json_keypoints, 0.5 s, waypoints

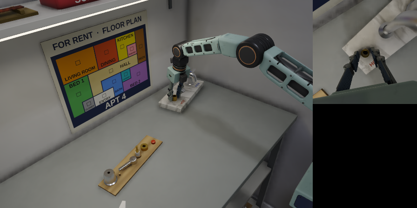R 766 -76 62, 23 -5 -97, -21 -98 0, 40. Base. Camera 47 714 757, 61 -55 -57, -70 -71 -6
{"arm": {"points": [738.6, -69.8, 178.7, 772.3, -46.5, 62.0, 759.9, -105.1, 62.1]}, "base": [0.0, 0.0, 0.000]}

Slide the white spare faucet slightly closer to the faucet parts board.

{"arm": {"points": [739.4, -69.6, 178.8, 769.0, -65.9, 62.2, 764.9, -85.4, 62.2]}, "base": [-0.1, 0.2, 0.000]}
